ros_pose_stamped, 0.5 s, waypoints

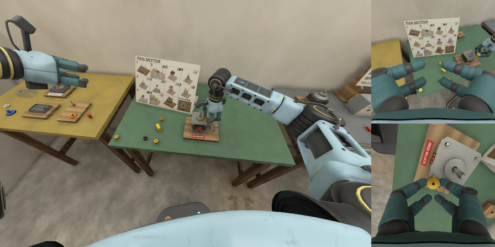R 504 -207 956, 0 0 -100, 99 10 0, 20, tips 19 -18 131, 19 19 131, -19 10 129, -19 -11 129. L 523 225 1237, 67 -47 -57, -58 -82 0, 24, tips 19 20 109, 19 -20 109, -19 -20 109, -19 20 109. Base. Camera 128 -12 1442, 60 -11 -79, -17 -99 0
right_pose: {position: {x: 0.5042, y: -0.2070, z: 0.9562}, orientation: {x: 0.670, y: 0.742, z: -0.002, w: 0.001}}
right_gripper: {position: 0.0205}
right_thumb: {thumb_x: 0.0186, thumb_y: -0.0178, thumb_z: 0.1309}
right_index: {index_x: 0.0186, index_y: 0.0189, index_z: 0.1312}
right_middle: {middle_x: -0.0186, middle_y: 0.0102, middle_z: 0.1291}
right_ring: {ring_x: -0.0186, ring_y: -0.0106, ring_z: 0.1292}
left_pose: {position: {x: 0.5233, y: 0.2247, z: 1.2372}, orientation: {x: 0.845, y: -0.268, z: 0.442, w: 0.141}}
left_gripper: {position: 0.0239}
left_thumb: {thumb_x: 0.0186, thumb_y: 0.0202, thumb_z: 0.1090}
left_index: {index_x: 0.0186, index_y: -0.0199, index_z: 0.1092}
left_middle: {middle_x: -0.0186, middle_y: -0.0204, middle_z: 0.1089}
left_ring: {ring_x: -0.0186, ring_y: 0.0205, ring_z: 0.1088}
base: {forward: 0.0000, left: 0.0000, turn_left: 0.000}

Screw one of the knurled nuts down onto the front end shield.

right_pose: {position: {x: 0.5039, y: -0.2060, z: 0.9443}, orientation: {x: 0.670, y: 0.743, z: -0.002, w: 0.001}}
right_gripper: {position: 0.0063}
right_thumb: {thumb_x: 0.0186, thumb_y: -0.0153, thumb_z: 0.1303}
right_index: {index_x: 0.0186, index_y: 0.0144, index_z: 0.1302}
right_middle: {middle_x: -0.0186, middle_y: 0.0142, middle_z: 0.1300}
right_ring: {ring_x: -0.0186, ring_y: -0.0137, ring_z: 0.1302}
left_pose: {position: {x: 0.5233, y: 0.2247, z: 1.2372}, orientation: {x: 0.845, y: -0.268, z: 0.441, w: 0.141}}
left_thumb: {thumb_x: 0.0186, thumb_y: 0.0204, thumb_z: 0.1089}
left_index: {index_x: 0.0186, index_y: -0.0200, index_z: 0.1091}
left_middle: {middle_x: -0.0186, middle_y: -0.0201, middle_z: 0.1087}
left_ring: {ring_x: -0.0186, ring_y: 0.0205, ring_z: 0.1087}
base: {forward: 0.0002, left: -0.0002, turn_left: 0.000}
